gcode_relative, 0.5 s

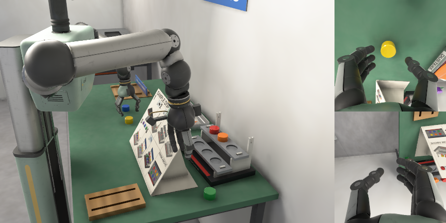R 498 -368 1132, 13 4 -99, -31 95 0, 29, tips 0 -24 145, 23 23 147, 0 22 147, -23 22 147. L 220 397 892, 10 -9 -99, 92 40 5, 71, tips 0 45 145, 23 -43 146, 0 -43 147, -23 -44 147. Base. Camera 466 -1142 1617, -2 90 -43, 100 3 1

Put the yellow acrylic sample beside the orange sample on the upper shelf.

T1 G91 G1 X0.0 Y0.0 Z0.0 A0.0 B0.0 C0.0 S28.9
T2 G91 G1 X-0.7 Y-1.2 Z-1.6 A0.0 B0.0 C0.0 S71.2
